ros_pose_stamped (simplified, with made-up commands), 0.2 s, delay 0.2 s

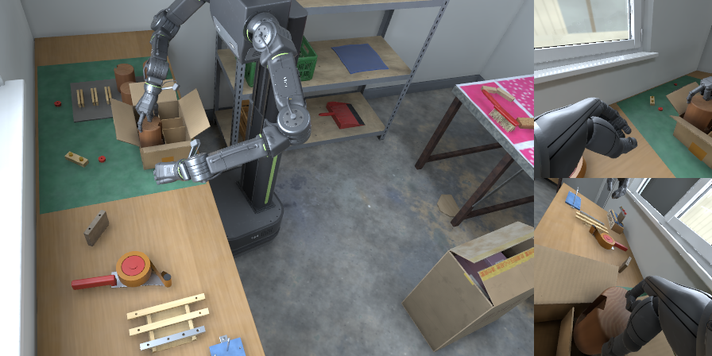R 421 1 212, -1 1 -100, 78 63 0, 53, tips 10 -2 104, 17 35 53, 3 92 105, -9 32 50, -18 32 45. L 474 322 302, -19 -54 -82, -94 34 0, 7, tips 17 -29 105, 18 -49 105, 3 -49 105, -11 -50 102, -23 -57 92. Base. Camera 730 1180 1336, -39 -52 -76, -87 48 12
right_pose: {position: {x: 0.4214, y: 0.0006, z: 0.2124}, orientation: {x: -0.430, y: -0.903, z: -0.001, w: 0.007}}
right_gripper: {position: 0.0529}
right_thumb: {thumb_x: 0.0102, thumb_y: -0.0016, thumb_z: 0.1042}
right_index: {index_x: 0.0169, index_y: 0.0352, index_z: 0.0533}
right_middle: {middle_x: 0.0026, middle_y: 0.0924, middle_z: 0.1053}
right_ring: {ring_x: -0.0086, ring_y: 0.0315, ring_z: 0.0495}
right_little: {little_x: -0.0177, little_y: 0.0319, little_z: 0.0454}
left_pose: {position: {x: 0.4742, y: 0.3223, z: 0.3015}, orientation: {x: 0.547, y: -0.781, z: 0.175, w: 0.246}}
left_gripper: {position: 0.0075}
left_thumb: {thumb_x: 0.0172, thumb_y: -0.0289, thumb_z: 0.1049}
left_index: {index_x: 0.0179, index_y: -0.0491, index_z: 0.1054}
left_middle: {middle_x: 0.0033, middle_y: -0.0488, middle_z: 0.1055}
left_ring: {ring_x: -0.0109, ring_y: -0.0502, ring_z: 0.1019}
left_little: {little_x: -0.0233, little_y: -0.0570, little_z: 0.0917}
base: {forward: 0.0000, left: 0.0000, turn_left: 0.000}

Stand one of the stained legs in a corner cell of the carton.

right_pose: {position: {x: 0.4198, y: 0.0007, z: 0.1485}, orientation: {x: -0.430, y: -0.903, z: -0.002, w: 0.006}}
right_gripper: {position: 0.0383}
right_thumb: {thumb_x: 0.0098, thumb_y: 0.0163, thumb_z: 0.1048}
right_index: {index_x: 0.0169, index_y: 0.0346, index_z: 0.0538}
right_middle: {middle_x: 0.0034, middle_y: 0.0749, middle_z: 0.1068}
right_ring: {ring_x: -0.0083, ring_y: 0.0310, ring_z: 0.0496}
right_little: {little_x: -0.0170, little_y: 0.0313, little_z: 0.0457}
left_pose: {position: {x: 0.4739, y: 0.3223, z: 0.3017}, orientation: {x: 0.547, y: -0.781, z: 0.175, w: 0.246}}
left_gripper: {position: 0.0081}
left_thumb: {thumb_x: 0.0172, thumb_y: -0.0288, thumb_z: 0.1049}
left_middle: {middle_x: 0.0032, middle_y: -0.0491, middle_z: 0.1054}
left_ring: {ring_x: -0.0109, ring_y: -0.0500, ring_z: 0.1018}
left_little: {little_x: -0.0233, little_y: -0.0569, little_z: 0.0917}
base: {forward: -0.0002, left: 0.0001, turn_left: 0.000}
